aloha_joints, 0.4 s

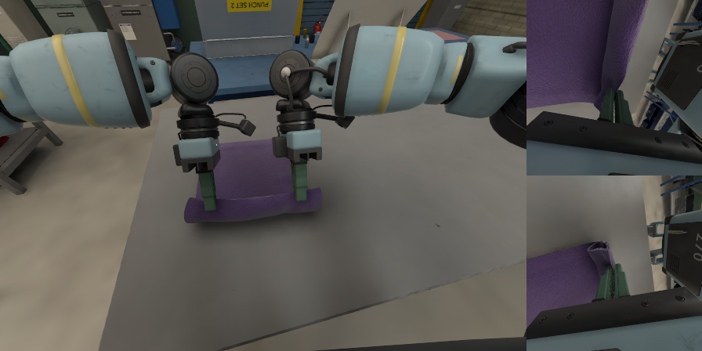R joints 141 19 -107 85 -45 100 -33, 449 -88 78, -56 -6 -83, -82 -8 56, 5. L joints 140 23 -104 90 135 -95 -21, 436 85 79, -56 -4 -83, -83 -8 56, 5. Torso joints 280. Base. Head -3 48. Camera 230 -4 379, 67 -3 -74, -5 -100 0
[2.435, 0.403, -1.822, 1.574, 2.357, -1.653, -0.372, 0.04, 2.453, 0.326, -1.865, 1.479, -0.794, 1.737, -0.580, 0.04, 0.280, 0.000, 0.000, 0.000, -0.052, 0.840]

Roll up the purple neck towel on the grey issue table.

[2.422, 0.400, -1.819, 1.555, 2.366, -1.664, -0.386, 0.01, 2.442, 0.319, -1.865, 1.453, -0.786, 1.753, -0.592, 0.01, 0.280, 0.000, 0.000, 0.000, -0.053, 0.840]
